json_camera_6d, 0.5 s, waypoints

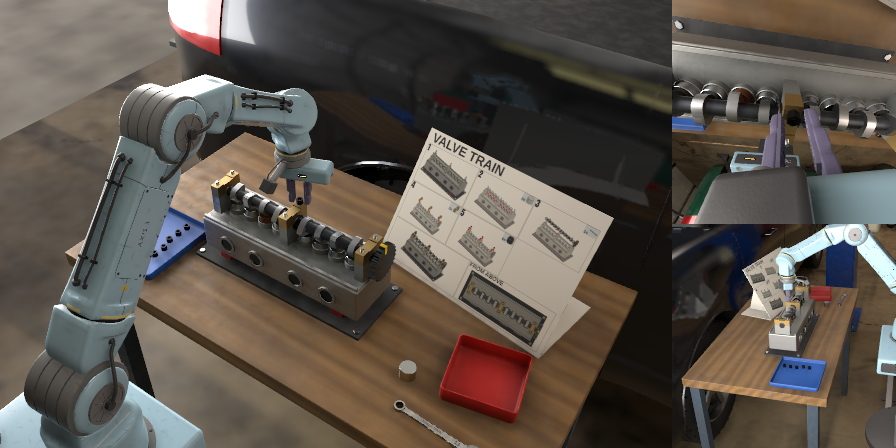R -83 -57 1373, 1 77 64, 97 16 -21, 21. Base. Camera 1030, 0 -77 -64
{"arm": {"position": [-0.083, -0.057, 1.373], "rotation": [0.261, -0.623, 0.738, 0.965, 0.161, -0.206], "gripper": 0.021}, "base": [0.000, 0.000, 0.000]}

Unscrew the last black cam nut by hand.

{"arm": {"position": [-0.075, -0.062, 1.379], "rotation": [0.981, -0.133, 0.141, 0.193, 0.631, -0.751], "gripper": 0.021}, "base": [0.000, 0.000, 0.000]}
